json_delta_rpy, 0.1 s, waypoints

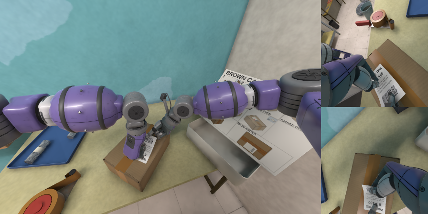R 444 -19 145, -20 85 -49, 50 -34 -80, 0, tips 16 40 124, 17 50 125, 6 45 63, -10 43 56. L 389 12 146, 32 -37 -87, 62 -61 48, 0, tips 15 -39 124, 17 -51 125, 6 -44 68, -10 -41 61. Base. Camera 132 -16 547, 78 -15 -60, -18 -98 0

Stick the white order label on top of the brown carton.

{"right": {"position": {"x": 3.3, "y": -2.5, "z": -10.5}, "rotation": {"roll": 1.4, "pitch": 2.3, "yaw": 0.0}, "thumb": {"thumb_x": 2.1, "thumb_y": 11.9, "thumb_z": -4.1}, "index": {"index_x": 1.1, "index_y": -8.2, "index_z": -2.9}, "middle": {"middle_x": 0.0, "middle_y": 0.0, "middle_z": 0.8}, "ring": {"ring_x": 0.0, "ring_y": 0.0, "ring_z": -0.1}}, "left": {"position": {"x": 0.0, "y": 0.0, "z": -14.0}, "rotation": {"roll": -0.1, "pitch": 0.1, "yaw": 0.3}, "grip": 0.01, "thumb": {"thumb_x": 0.2, "thumb_y": -3.6, "thumb_z": -1.4}, "index": {"index_x": 0.2, "index_y": 4.4, "index_z": -1.9}, "middle": {"middle_x": 0.0, "middle_y": 0.0, "middle_z": 0.5}, "ring": {"ring_x": 0.0, "ring_y": -0.1, "ring_z": 0.0}}, "base": {"forward": 0.0, "left": 0.1, "turn_left": 0.0}}
